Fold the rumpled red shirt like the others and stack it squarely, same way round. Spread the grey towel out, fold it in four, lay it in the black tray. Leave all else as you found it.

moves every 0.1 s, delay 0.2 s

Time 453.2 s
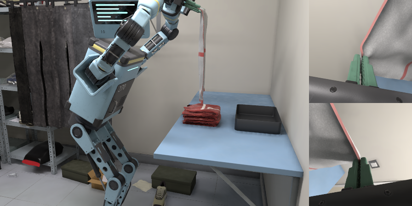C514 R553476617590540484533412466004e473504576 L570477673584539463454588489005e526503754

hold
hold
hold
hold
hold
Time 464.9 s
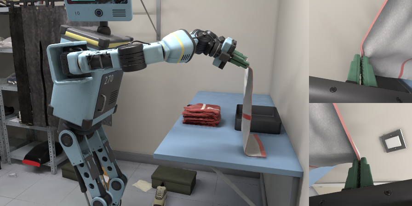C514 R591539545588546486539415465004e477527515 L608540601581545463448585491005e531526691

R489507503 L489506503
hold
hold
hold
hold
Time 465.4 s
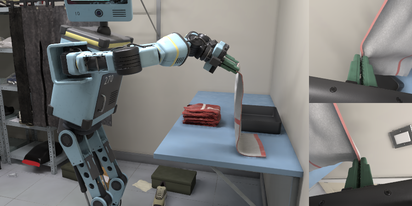C514 R586542547587548488541416464004e475528512 L603544603580548463446584492005e530526695

hold
hold
hold
hold
hold
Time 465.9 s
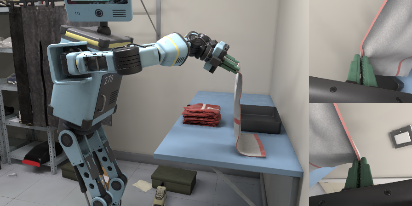C514 R586542547587548488541416464004e475528512 L603544603580548462446584492005e530526695

hold
hold
hold
hold
hold
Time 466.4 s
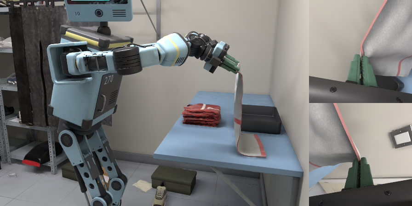C514 R586542547587548488541416464004e475528512 L603544603580548462446584492005e530526695

hold
hold
hold
hold
hold
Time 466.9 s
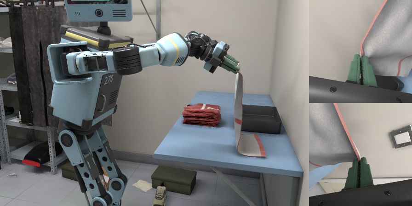C514 R586542547587548488541416464004e475528512 L603544603580548462446584492005e530526695

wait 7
R496504502501500501500 L496505502501500502500
R490510503501499502500 L490510503501500503500
R484517504501499503500 L484517505501501503500
R480521505501499504500 L480521506501501504500
R479523507501499504500 L479523506501501505500
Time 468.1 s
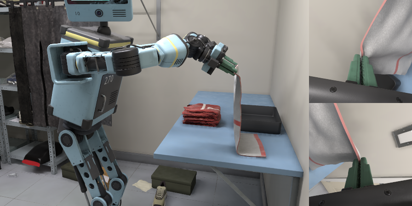C514 R582546548586550489544418464003e473530509 L599548604578550463444582494005e530527697

R479522507502499504500e491505491 L479523507501501504500
R479523507502499504500 L479523506502501504500
R478522506501499503500 L479522506502501504500
R478524506501499503500 L479524506
R479522506501499503500 L479522506501501502500
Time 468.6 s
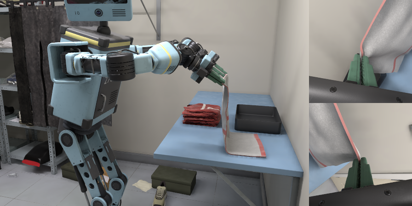C514 R570559552582556492550422463003e468534504 L587560608573557463438578497005e529532703

R479522507 L479522507501501503500
R479522507500500502500 L479522507e498506509
R479522507 L479522506
R479522506e493508494 L479522506
R479522506 L479522506
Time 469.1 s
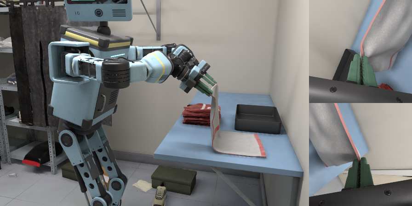C514 R558571555580559493553424463003e464540501 L575573611571559462435576498005e528537709

R479522506 L479522506
R479522506 L480522506
R479521507 L480522506501500500500
R479522507499500500500 L479522506
R479521506499500499500 L479521506501499499500
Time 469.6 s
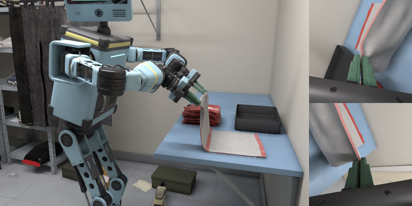C514 R547583558580559492553424463003e461547499 L564585615571559462435576499005e526544712

R479521506499500499500 L479522506
R479522507498500499500e496512500 L479522506501500499500e498512501
R479522507e497511501 L480522506501500498500e497511500
R480522507499500499500 L480522506
R480522506498500499500 L479522506501500499500
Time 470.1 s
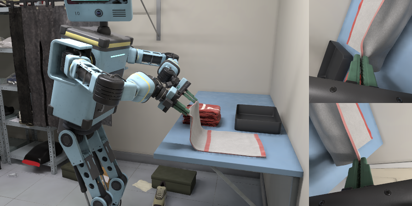C514 R535595562581558491552422465003e458554498 L552596618573558464438578499005e525551713

R479522506 L479522506502500498500
R479522506498500499500 L480522506
R480522506498501499500 L480522506501499498500
R480522507498501498500 L481522506501499497500
R480522506498501497500e497517506 L481522506500499496500e496518495
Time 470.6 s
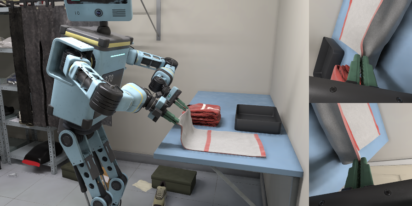C514 R525606565582556489550420467003e456561499 L542607621575557465440580501005e523559713

R480522506498501496500e497517506 L480522505500499496500
R481521506498501496500 L481522505500499495500
R481522506497501495500 L482522506500499494500
R481522506497501494500 L481523506499499494500
R481522506497501494500 L481522506499499493500
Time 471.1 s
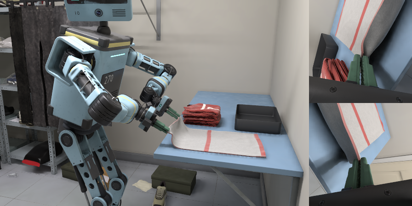C514 R515618568585550485544416469003e454572503 L531619624580551467446584500005e520569710

R481521505496501494500 L481522505500499492500
R481521505496501492500e496521513 L482522505500498491500
R482520506496501492500 L483520505499498491500
R485516505496501493500 L485516505500499492500e482524499
R489511504497501495500e491516510 L489512503500499494500e480521504
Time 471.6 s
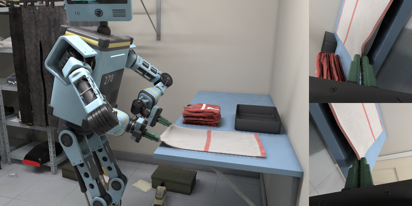C514 R503631571591536479531408476003e450586510 L520632628587537468460592497005e512585705

R495506502498501497500e492510505 L495507502500499496500e488512503
R498503500
L500500500
hold
hold
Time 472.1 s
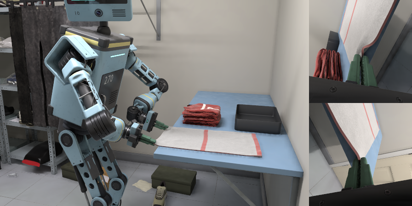C514 R500634572592531477526406478003e447591513 L517635628590531469466594497005e507591706

hold
R500500500500500500512 L501500500500500499514
R500501500499500499527 L501501501500500499525e495504504
L500502501501500499500
R500501500498500499522 L499502501501500498517
R500501500
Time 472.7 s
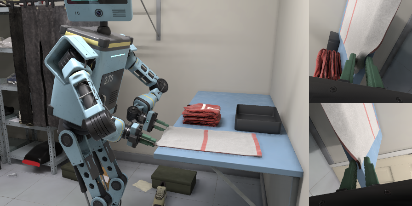C514 R500634572593530477525405479030e447591513 L517636629590530469467594497030e505592707

R500502500499500499516e494504501 L500501500500500499516
R500501500499500499500e494504500 L500501500501500498500
R499501499498500499500 L500501500e495504502
L500501500e494504504
hold
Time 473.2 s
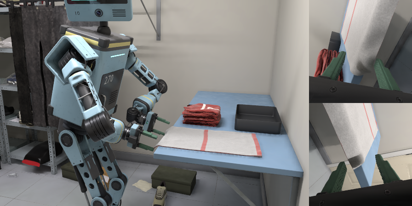C514 R500635572593528476524405481060e446592514 L517636629591528469470595498060e505593706

hold
hold
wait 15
R501500500499500501500 L500501501501500499503
R501501500498500501500 L499502503502500499500
R501501501497500501500 L498503505503500499505
